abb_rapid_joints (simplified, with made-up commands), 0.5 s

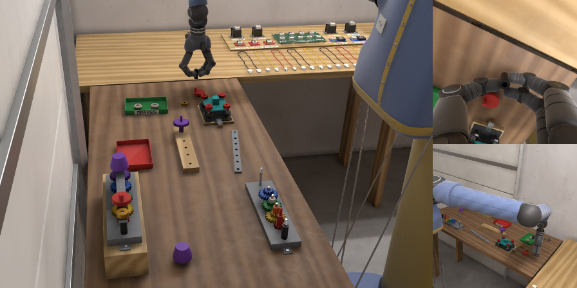R joints 104 83 -121 100 -72 -2 -95, 574 -719 54, 1 0 -100, -94 -35 -1, 6, tips 0 -17 159, 15 14 160, -15 8 159. Torso joints 795. Base. Camera 884 1309 915, -17 -85 -50, -98 18 2
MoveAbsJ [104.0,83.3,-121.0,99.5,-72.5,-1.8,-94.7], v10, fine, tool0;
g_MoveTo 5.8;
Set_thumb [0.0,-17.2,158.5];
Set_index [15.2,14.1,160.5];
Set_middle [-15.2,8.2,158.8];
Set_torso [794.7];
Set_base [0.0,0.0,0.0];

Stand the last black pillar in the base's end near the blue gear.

MoveAbsJ [103.3,81.2,-116.3,112.7,-77.1,-3.6,-79.7], v300, fine, tool0;
g_MoveTo 0.0;
Set_thumb [0.0,-15.4,157.3];
Set_index [15.2,10.1,158.4];
